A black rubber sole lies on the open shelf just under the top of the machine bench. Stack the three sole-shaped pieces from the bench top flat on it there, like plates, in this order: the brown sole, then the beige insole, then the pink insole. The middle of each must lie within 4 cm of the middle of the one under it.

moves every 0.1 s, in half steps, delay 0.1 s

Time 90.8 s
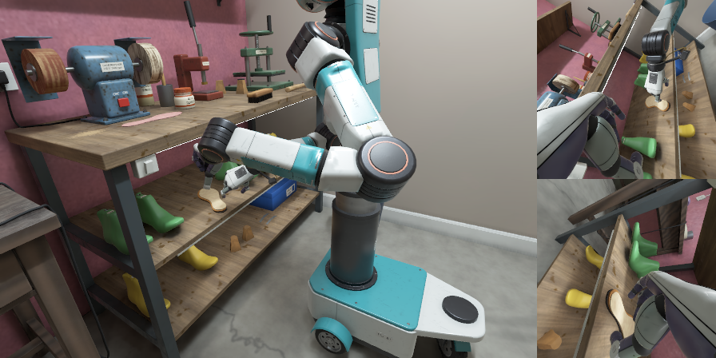C523 R459616497469583546413495450037t515509615i515587616m507536586r491532579l482532570e556577537 L452568431459588524509530405036t515490614i515415615m506464587r491469578l482467570e547546373

R574484574474494521500 L481408500509484486500t500497500i500503500m500500499
R582482575473496522500 L472406503507484486500t501492499i501508499m500501497r500501496l501501498
R585478574477498524500 L465408509505484487500t500501500i500499500m500500501r500500499l500500501
R587478572480502521500 L456412518502482488500t500496499i500503499m500501499r500501498l501500499
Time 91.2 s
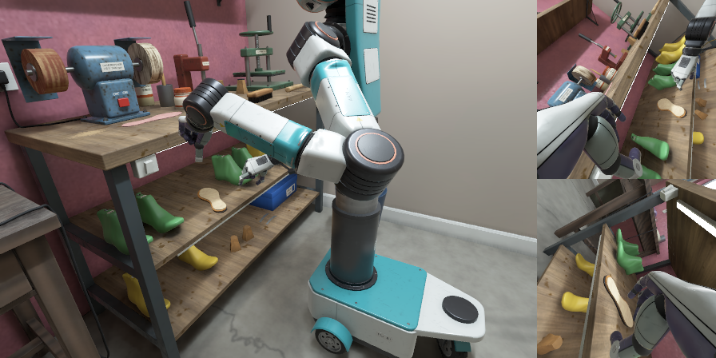C523 R475612512454584529418472450037t515509615i515587616m507536586r491532579l482532570e579573556 L447549432466591524523533408026t516484614i516421615m506464585r491469577l482468569e537541367

R588478571481508519500 L448420529502480488500t500493498i501507498m500502496r500501496l501500497
R587478566483510518500 L439432540498480487500t500491498i501510498l502501496
R588478564487512514500e621450493 L434444551496478486500t500506499i499493499m500499503r500499502l500499503
R587476566488514511500 L432460563497476484500i499489499r500499503l500499502
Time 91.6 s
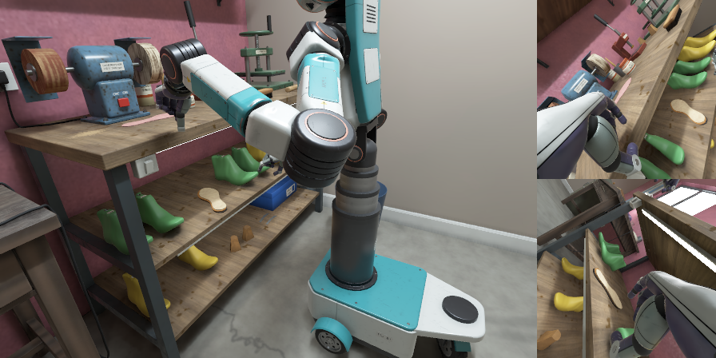C523 R491608525445581521420457458037t515509615i515587616m507536586r491532579l482532570e608564563 L437534437472594520537530412018t515479612i516427613m506466582r492470574l482469566e515530361

R587476566489516509500 L432474569497476484500m500498504l500499502
R586474564490516505500 L431486571497474484500r500500501l500499502
R586474564491514501500 L431494571500474483500
R585474565492512497500 L432498574501472484500
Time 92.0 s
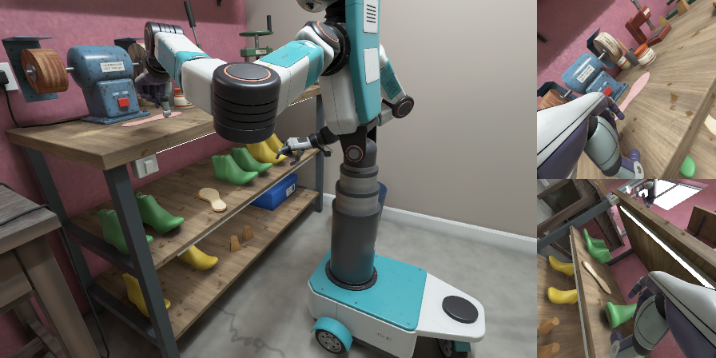C523 R512601540442579519419448472037t515509615i515587616m507536586r491532579l482532570e632551558 L420527454483598512559520421033t515488612i515416612m506464587r492469578l482468569e489511362

R587474566494512494500 L432502574503470484500l500500501
R588472564493508489500 L432504574505470487500
R585474559496506486500 L435506571506472487500e428428566
R573478551498504487500 L444506559508476490500
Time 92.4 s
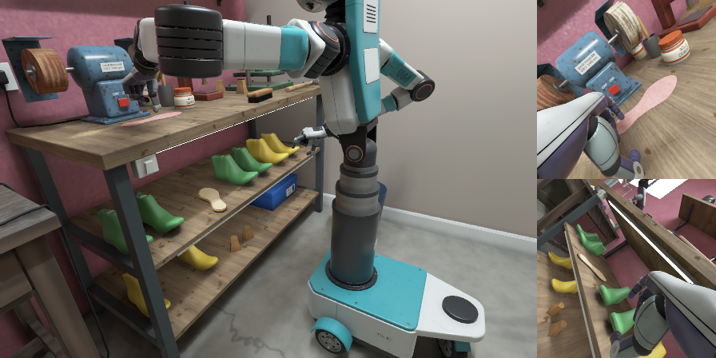C523 R531595554448584517415452480037t515509615i515587616m507536586r491532579l482532570e648534553 L406527470492599511576513436034t515488612i515416612m506464587r492469578l482468570e468489374

R558484539498500487500 L458506543509480493500
R533492522 L476502521505488498500
R512500508
hold
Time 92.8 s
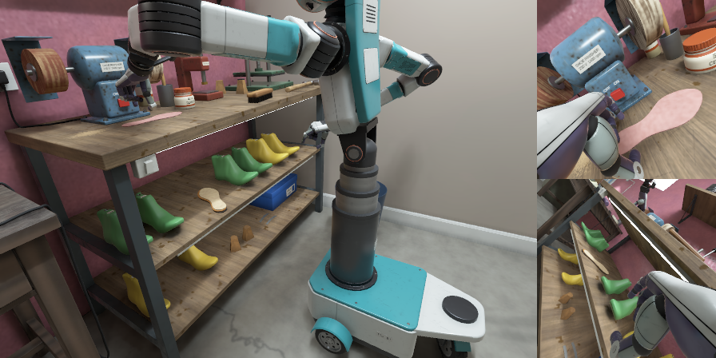C523 R541592561454587516412457480037t515509615i515587616m507536586r491532579l482532570e654519555 L398528479495599515583512446034t515488612i515416612m506464587r492469578l482468571e459481384

hold
hold
hold
L493510514492500497500
L486522529483500494500
